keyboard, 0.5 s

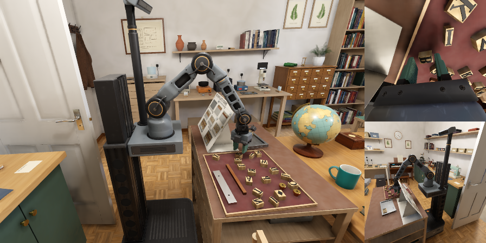R 302 514 835, 1 100 -1, 70 -1 -72, 40. Base. Camera 574, -1 38 93, 100 3 0

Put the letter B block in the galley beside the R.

> d1 f22
